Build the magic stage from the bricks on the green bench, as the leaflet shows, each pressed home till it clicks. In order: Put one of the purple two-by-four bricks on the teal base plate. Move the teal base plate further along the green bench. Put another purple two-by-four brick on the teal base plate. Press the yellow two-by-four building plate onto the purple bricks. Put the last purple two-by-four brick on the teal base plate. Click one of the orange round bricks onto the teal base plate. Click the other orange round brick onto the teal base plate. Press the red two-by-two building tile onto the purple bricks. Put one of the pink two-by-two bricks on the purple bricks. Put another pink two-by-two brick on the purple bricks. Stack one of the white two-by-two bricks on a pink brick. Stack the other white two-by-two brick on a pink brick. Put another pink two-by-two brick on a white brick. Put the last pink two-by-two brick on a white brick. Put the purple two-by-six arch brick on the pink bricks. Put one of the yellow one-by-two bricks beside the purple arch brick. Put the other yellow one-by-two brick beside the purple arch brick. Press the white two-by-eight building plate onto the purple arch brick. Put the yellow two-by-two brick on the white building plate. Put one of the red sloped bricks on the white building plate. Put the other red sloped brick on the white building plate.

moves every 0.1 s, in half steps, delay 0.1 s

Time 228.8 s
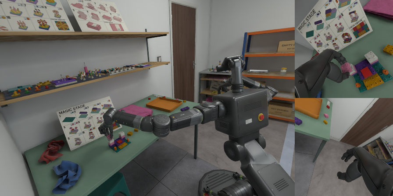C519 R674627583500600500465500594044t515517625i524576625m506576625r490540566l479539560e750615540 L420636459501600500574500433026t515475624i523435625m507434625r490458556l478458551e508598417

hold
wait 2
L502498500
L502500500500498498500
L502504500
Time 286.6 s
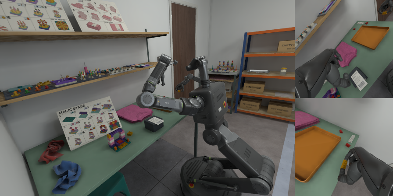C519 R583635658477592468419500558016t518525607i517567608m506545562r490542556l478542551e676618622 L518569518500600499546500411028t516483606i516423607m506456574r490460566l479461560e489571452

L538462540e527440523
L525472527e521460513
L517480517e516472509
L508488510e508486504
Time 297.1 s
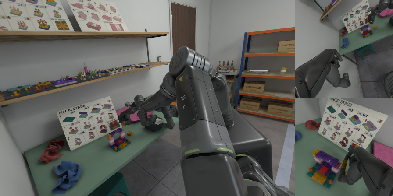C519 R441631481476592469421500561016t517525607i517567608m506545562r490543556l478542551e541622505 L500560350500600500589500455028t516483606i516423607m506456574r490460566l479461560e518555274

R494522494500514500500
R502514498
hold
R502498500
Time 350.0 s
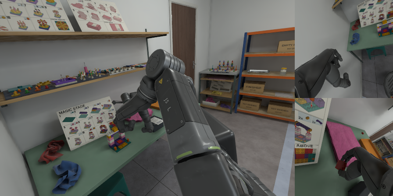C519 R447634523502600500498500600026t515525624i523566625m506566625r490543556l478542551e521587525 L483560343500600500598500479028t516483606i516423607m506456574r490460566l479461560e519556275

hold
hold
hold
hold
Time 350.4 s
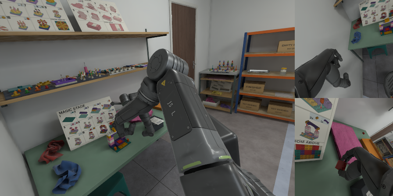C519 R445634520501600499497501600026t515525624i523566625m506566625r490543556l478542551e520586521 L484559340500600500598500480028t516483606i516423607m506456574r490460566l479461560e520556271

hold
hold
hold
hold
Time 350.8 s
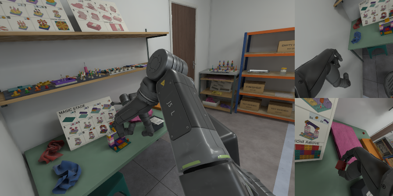C519 R445634520501600499497501600026t515525624i523566625m506566625r490543556l478542551e520587522 L483559340500600500598500480028t516483606i516423607m506456574r490460566l479461560e520556271

hold
hold
R497484484500492500500e500480496
R491472468500484500500e498454490
R481466441500474500500e487428479
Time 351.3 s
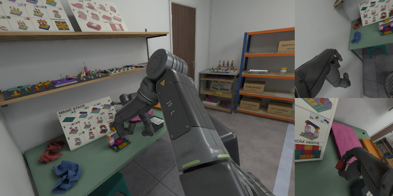C519 R445634519501600499495501600026t515525624i523566625m506566625r490543556l478542551e520585521 L483559340500600500598500480028t516483606i516423607m506456574r490460566l479461560e520556271

R472470415500466502500e477428473
R467472399500462502500
R465472397500462502500
R465472397498462500500
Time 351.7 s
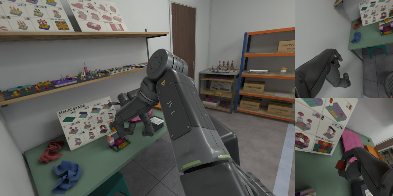C519 R440628504501600500474500597026t515525624i523566625m506566625r490543556l478542551e516572516 L483559340500600500598500480028t516483606i516423607m506456574r490460566l479461560e520556271

R463472396498460500500
R463472396498460502500e460462464
R465472397498460502500e462466464
R463474400498462502500e460468460
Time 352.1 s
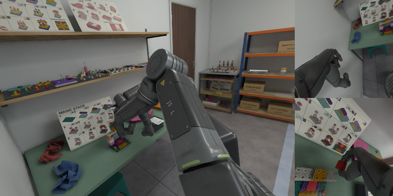C519 R432623484501600500450500586026t515525624i523566625m506566625r490543556l478542551e507562509 L483559340500600500598500480028t516483606i516423607m506456574r490460566l479461560e520556271

R460480406498462502500
R462498424498468502500
R472514447500474502500
R485524475500484502500
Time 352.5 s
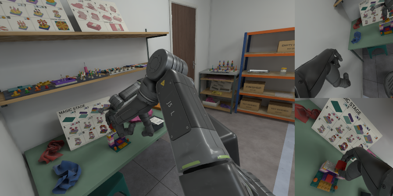C519 R424621465501600500430501571026t515525624i523566625m506566625r490543556l478542551e499556500 L483560339500600500598500480028t516483606i516423607m506456574r490460566l479461560e520556271

R496524492
R502516500498498500500
hold
hold
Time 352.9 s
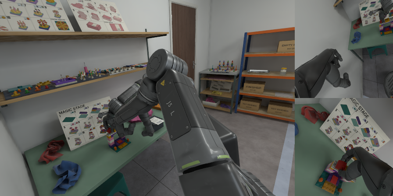C519 R422626462501600500425500566026t515525624i523566625m506566625r490543556l478542551e496556499 L483559340500600500598500480028t516483606i516423607m506456574r490460566l479461560e520556271

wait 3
R500496502
hold
R502498502
hold
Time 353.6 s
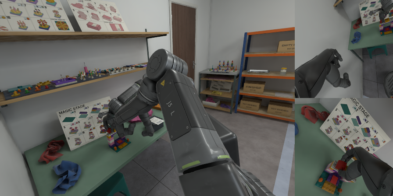C519 R422625462501600500424501566026t515525624i523566625m506566625r490543556l478542551e496557499 L483559340500600500598500480028t516483606i516423607m506456574r490460566l479461560e520556271

hold
hold
R506498502
R508498506
R508498506t501526492i498487496m500488496
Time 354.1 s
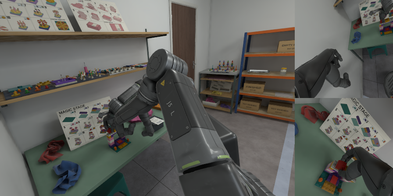C519 R422626463501600500424501566026t515525624i523566625m506566625r490543556l478542551e497557500 L483559340500600500598500480028t516483606i516423607m506456574r490460566l479461560e520556271

R508500506500498502500
R506504502
R504508500500500500500
R502508500
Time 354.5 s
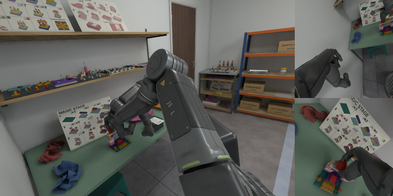C519 R423626464500600500424500565026t514525624i523566625m507566626r490543556l478542551e498558501 L483559340500600500598500480028t516483606i516423607m506456574r490460566l479461560e520556271

R500506500
R502508500
R502512500
R502516500
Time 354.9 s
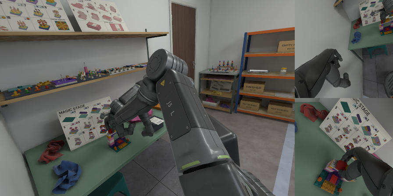C519 R423628464500600500424500565026t514525624i523566625m507566626r490543556l478542551e497558501 L483559340500600500598500480028t516483606i516423607m506456574r490460566l479461560e520556271

R502518500
hold
hold
R504504500
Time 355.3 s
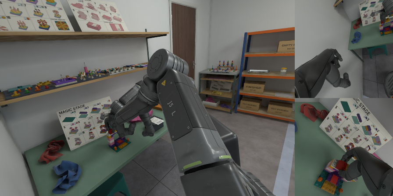C519 R423629464500600500424500565026t514525624i523566625m507566625r490543556l478542551e497559501 L484559339500600500598500480028t516483606i516423607m506456574r490460566l479461560e520556271

R504498500
R502498500
hold
Rt503526491
hold
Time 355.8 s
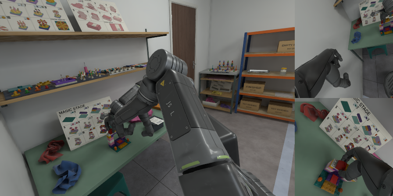C519 R423629464500600500424500565026t514525624i523566625m507566625r490543556l478542551e497558501 L483560340500600500598500480028t516483606i516423607m506456574r490460566l479461560e520556271

hold
Rt501514497i499493498m499494498
R502496500t499500500i500499500m500499500
Rt500499500i500501500m500501500
R504494500t500499500i500502500m500502500
R504476500t500499500i500502500m500502500
R504460506500496502500t500498500i500503500m500503500
R516458533500488502500t500493500i500508500m500509500r500499504l500499503
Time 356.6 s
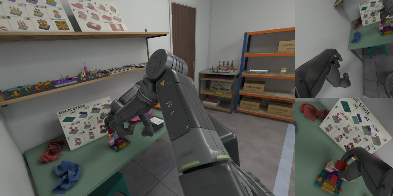C519 R424628464501600500424501565031t514522625i523569625m507568626r490543556l478542551e498558501 L483560340500600500598500480028t516483606i516423607m506456574r490460566l479461560e520556271

R527472565500480500500t501490500i500512500m500512500
R526488591500476500500t501492500i501509500r500498507l501498506
R517502601500476500500l501499504
R509510606500476500500t500499500r500501503l500500503
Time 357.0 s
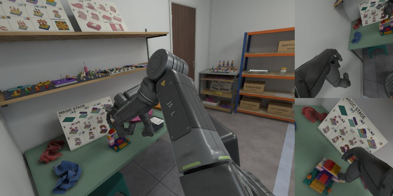C519 R427621475500600500417500556051t515514625i523579625m507580626r490541560l478540554e509567512 L483559339500600500598500480028t516483606i516423607m506456574r490460566l479461560e520556271

R505510606502474500500r500500502l500500502
R505508600502474500500r500500502e515696527
R504510594502476500500r500499502e494688500
R506510582502480500500l501500501e493628488
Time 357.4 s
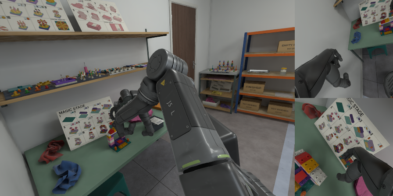C519 R428623496499600499409500540053t515513625i524580625m507581626r490541564l478540558e518599522 L483559340500600500598500480028t516483606i516423607m506456574r490460566l479461560e520556271

R507506566502484500500
R506500546502490500500
R505500532502494500500
R503498518502496500500
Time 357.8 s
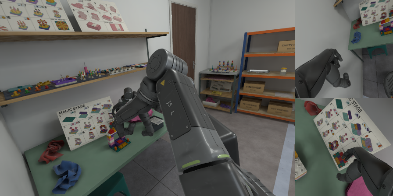C519 R429626510500600499404500529053t515513625i524580625m507581626r490540566l479539559e517618520 L483559340500600500598500480028t516483606i516423607m506456574r490460566l479461560e520556271

hold
hold
hold
hold
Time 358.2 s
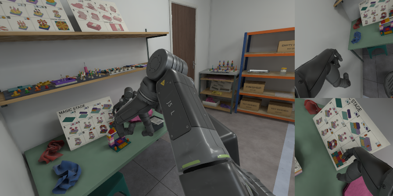C519 R429626512500600500404500528053t515513625i524580625m507581626r490540566l479539559e517619520 L483559340500600500598500480028t516483606i516423607m506456574r490460566l479461560e520556271

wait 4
B500498499
B499492497
B497484495
B495475492
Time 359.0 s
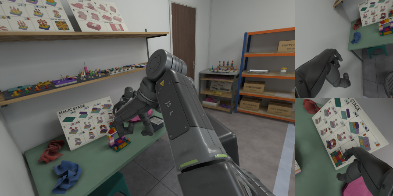C519 R430625514500600500404500528053t515513625i524580625m507581626r490540566l479539559e518619522 L483560341500600500598500480028t516483606i516423607m506456574r490460566l479461560e520556273

B494467489
B493459486
R502500502 B491453484
B490447483
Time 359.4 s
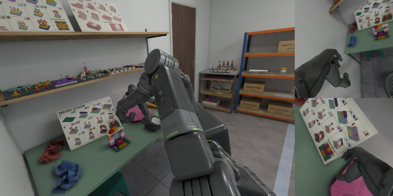C519 R435625535500600500405500532053t515513625i524580625m507581626r490540566l479539559e522619537 L482560360500600500597500476028t516483606i516423607m506456574r490460566l479461560e516556288

B489443481
B488439479
B488437479
B488435479
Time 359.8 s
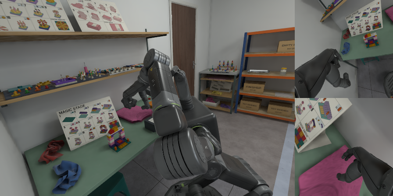C519 R445626568500600500407500537053t515513625i524580625m507581626r490540566l479539559e532619563 L482559391500600500596500470028t516483606i516423607m506456574r490460566l479461560e512556315

B488436479
B487437478
B488440480
B489444481
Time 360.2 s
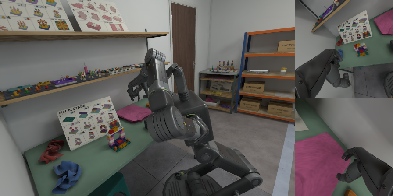C519 R458626604500600500410500543053t515513625i524580625m507581626r490540566l479539559e545619593 L483559425500600500593500464028t516483606i516423607m506456574r490460566l479461560e508556347

B490449483
B491454484
B493460487
B494467489
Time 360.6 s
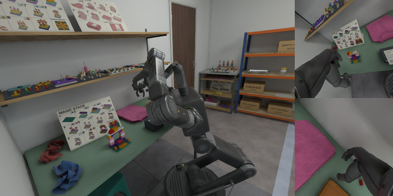C519 R470626631500600500412500548053t515513625i524580625m507581626r490540566l479539559e557619617 L486559451500600500591500460028t516483606i516423607m506456574r490460566l479461560e508556373

B496476492
B497484494
B499493497
hold
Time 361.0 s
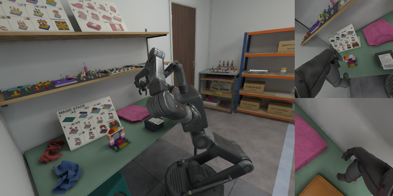C519 R476626642500600500413500550053t515513625i524580625m507581626r490540566l479539559e563619629 L488559462500600500591500458028t516483606i516423607m506456574r490460566l479461560e507556386

hold
hold
hold
hold
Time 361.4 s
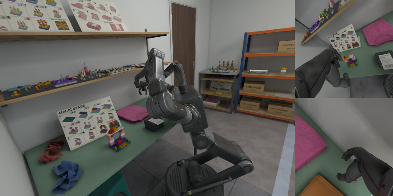C519 R476626642500600500413500550053t515513625i524580625m507581626r490540566l479539559e563619629 L487560461500600500591500458028t516483606i516423607m506456574r490460566l479461560e507556386

hold
hold
R507504516500496500500
R514512535500490500500
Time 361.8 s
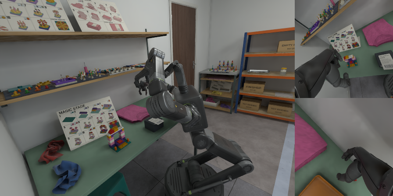C519 R476626642500600500413500549053t515513625i524580625m507581626r490540566l479539559e563619629 L488559462500600500591500458028t516483606i516423607m506456574r490460566l479461560e507556386

R521524559500484500500 L502498500
R527530575500478500500
R530534585500476500500
R530534589502474500500
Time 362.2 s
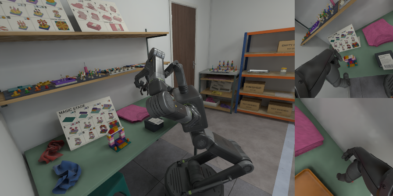C519 R480631655500600499408500538053t515513625i524580625m507581626r490540566l479539559e564625627 L488559462500600500591500458028t516483606i516423607m506456574r490460566l479461560e507556387

R532534589502474500500
R532534591502476500500
R532534589502476500500
R528534581502476500500
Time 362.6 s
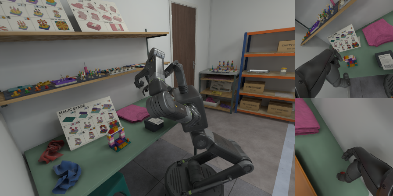C519 R486639674500600499402500522053t515513625i524580625m507581626r490540566l479539559e564625627 L488559462500600500591500458028t516483606i516423607m506456574r490460566l479461560e507556387

R523532563502480502500
R516534541502486500500
R509530520502492500500
R504524506502496500500
